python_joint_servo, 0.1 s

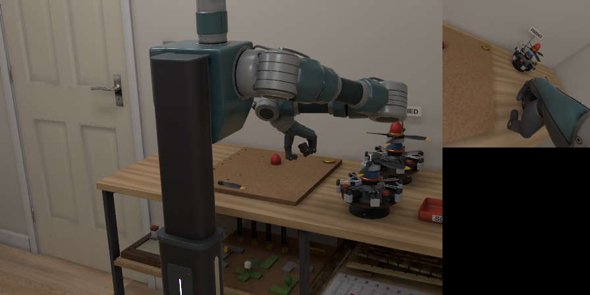R joints 68 36 -99 136 32 -115 128, 387 -87 139, 5 -3 -100, 84 -54 6, 12, tips 17 28 106, 18 66 107, 7 44 74, -10 40 66, -22 40 60. Torso joints 778. Base. Camera -1102 -711 695, 82 49 -30, 50 -86 -5
arm.servo_j([1.195, 0.632, -1.727, 2.367, 0.552, -2.012, 2.231])
arm.gripper.move(0.012)
arm.move_thumb(0.017, 0.028, 0.106)
arm.move_index(0.018, 0.066, 0.107)
arm.move_middle(0.007, 0.044, 0.074)
arm.move_ring(-0.010, 0.040, 0.066)
arm.move_little(-0.022, 0.040, 0.060)
torso.move(0.778)
base.move(0.000, 0.000, 0.000)

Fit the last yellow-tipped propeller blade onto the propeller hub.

arm.servo_j([1.184, 0.447, -1.772, 2.271, 0.507, -1.976, 2.181])
arm.move_thumb(0.017, 0.029, 0.107)
arm.move_ring(-0.010, 0.041, 0.066)
arm.move_little(-0.021, 0.040, 0.060)
